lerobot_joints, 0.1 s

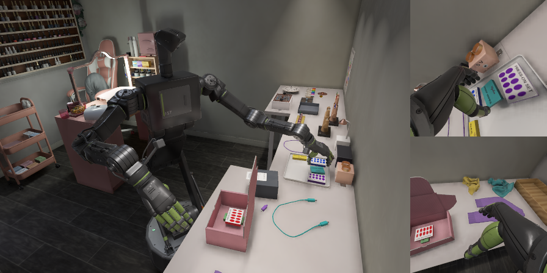R joints 74 45 -58 67 86 -66 23, 638 -260 244, -10 47 -88, 100 5 -9, 96, tips 15 -12 123, 21 106 124, 4 106 125, -13 107 122, -28 104 102. L joints 37 38 -16 65 3 -77 39, 555 546 53, -16 22 -96, -70 -71 -4, 72, tips 15 -3 124, 21 -90 125, 4 -90 125, -12 -91 121, -27 -91 108. Torso joints 452. Base. Camera 1171 -463 774, -77 44 -46, 52 85 -5
{"right_j1.pos": 73.9, "right_j2.pos": 45.0, "right_j3.pos": -57.8, "right_j4.pos": 66.9, "right_j5.pos": 86.1, "right_j6.pos": -65.6, "right_j7.pos": 22.9, "right_grip.pos": 100, "right_thumb_x.pos": 15.0, "right_thumb_y.pos": -12.1, "right_thumb_z.pos": 123.1, "right_index_x.pos": 21.1, "right_index_y.pos": 105.7, "right_index_z.pos": 124.2, "right_middle_x.pos": 4.0, "right_middle_y.pos": 106.3, "right_middle_z.pos": 125.3, "right_ring_x.pos": -12.5, "right_ring_y.pos": 106.7, "right_ring_z.pos": 121.6, "right_little_x.pos": -28.1, "right_little_y.pos": 104.4, "right_little_z.pos": 102.2, "left_j1.pos": 36.7, "left_j2.pos": 37.6, "left_j3.pos": -15.7, "left_j4.pos": 65.4, "left_j5.pos": 3.0, "left_j6.pos": -76.8, "left_j7.pos": 39.0, "left_grip.pos": 75, "left_thumb_x.pos": 15.0, "left_thumb_y.pos": -3.5, "left_thumb_z.pos": 124.2, "left_index_x.pos": 21.2, "left_index_y.pos": -90.1, "left_index_z.pos": 125.2, "left_middle_x.pos": 3.7, "left_middle_y.pos": -90.1, "left_middle_z.pos": 125.4, "left_ring_x.pos": -12.2, "left_ring_y.pos": -90.9, "left_ring_z.pos": 121.4, "left_little_x.pos": -27.2, "left_little_y.pos": -91.3, "left_little_z.pos": 108.4, "t1.pos": 451.6, "forward.pos": 0.0, "left.pos": 0.0, "turn_left.pos": 0.0}

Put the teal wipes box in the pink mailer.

{"right_j1.pos": 73.9, "right_j2.pos": 45.0, "right_j3.pos": -57.8, "right_j4.pos": 66.8, "right_j5.pos": 86.1, "right_j6.pos": -65.6, "right_j7.pos": 22.8, "right_grip.pos": 100, "right_thumb_x.pos": 14.9, "right_thumb_y.pos": -12.0, "right_thumb_z.pos": 123.1, "right_index_x.pos": 21.1, "right_index_y.pos": 105.6, "right_index_z.pos": 124.3, "right_middle_x.pos": 3.9, "right_middle_y.pos": 106.3, "right_middle_z.pos": 125.3, "right_ring_x.pos": -12.6, "right_ring_y.pos": 106.7, "right_ring_z.pos": 121.6, "right_little_x.pos": -28.2, "right_little_y.pos": 104.3, "right_little_z.pos": 102.2, "left_j1.pos": 36.8, "left_j2.pos": 37.5, "left_j3.pos": -15.8, "left_j4.pos": 65.1, "left_j5.pos": 2.8, "left_j6.pos": -76.5, "left_j7.pos": 39.0, "left_grip.pos": 75, "left_thumb_x.pos": 15.2, "left_thumb_y.pos": -3.4, "left_thumb_z.pos": 124.2, "left_index_x.pos": 21.2, "left_index_y.pos": -90.0, "left_index_z.pos": 125.1, "left_middle_x.pos": 3.7, "left_middle_y.pos": -90.0, "left_middle_z.pos": 125.3, "left_ring_x.pos": -12.2, "left_ring_y.pos": -91.2, "left_ring_z.pos": 121.4, "left_little_x.pos": -27.3, "left_little_y.pos": -92.2, "left_little_z.pos": 108.5, "t1.pos": 451.6, "forward.pos": 0.1, "left.pos": -0.1, "turn_left.pos": 0.0}
